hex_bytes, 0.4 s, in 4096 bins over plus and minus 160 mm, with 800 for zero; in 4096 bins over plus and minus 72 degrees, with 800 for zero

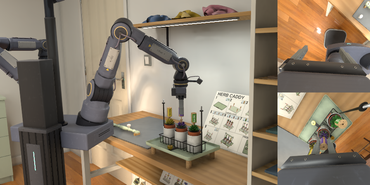R 191 339 1413, 0 100 0, -14 0 -99, 23. L -572 226 1834, 0 100 0, 92 0 -39, 110. Base. Camera 564, -1 17 99, 100 4 0

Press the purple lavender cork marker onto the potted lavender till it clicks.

80B8008CB800800800FFF800800800800800800000800800800
